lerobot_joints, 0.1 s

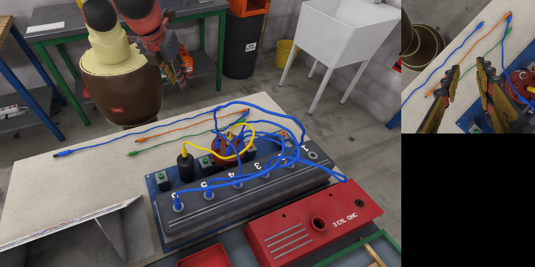R joints -33 -7 50 76 21 72 45, 396 350 270, -32 19 -93, 36 93 7, 30. Torso joints 253. Base. Camera 949 444 659, -65 -3 -76, -3 100 -2
{"j1.pos": -33.1, "j2.pos": -7.3, "j3.pos": 50.2, "j4.pos": 75.6, "j5.pos": 20.6, "j6.pos": 72.2, "j7.pos": 45.1, "grip.pos": 23, "t1.pos": 252.9, "forward.pos": 0.0, "left.pos": 0.0, "turn_left.pos": 0.0}

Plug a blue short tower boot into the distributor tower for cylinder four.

{"j1.pos": -40.5, "j2.pos": -10.5, "j3.pos": 50.5, "j4.pos": 77.7, "j5.pos": 15.3, "j6.pos": 70.6, "j7.pos": 38.1, "grip.pos": 23, "t1.pos": 252.6, "forward.pos": 0.2, "left.pos": 0.0, "turn_left.pos": 0.0}
